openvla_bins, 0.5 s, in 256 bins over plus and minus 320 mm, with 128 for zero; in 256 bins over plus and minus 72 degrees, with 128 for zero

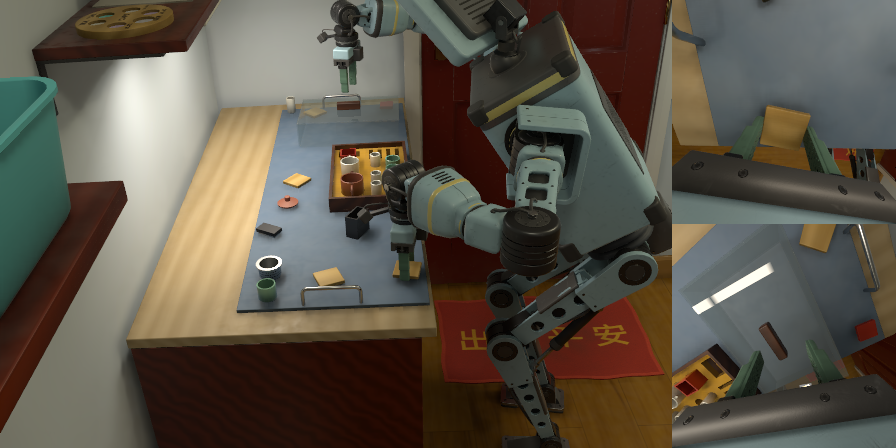R 39 -415 2183, 6 86 50, 35 -49 80, 59. L 152 91 1575, 7 85 51, 23 -52 83, 55. Base. Camera 931, -7 -85 -52

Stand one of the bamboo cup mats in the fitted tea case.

144 139 90 100 127 140 62 125 92 147 125 113 101 104 128 128 128
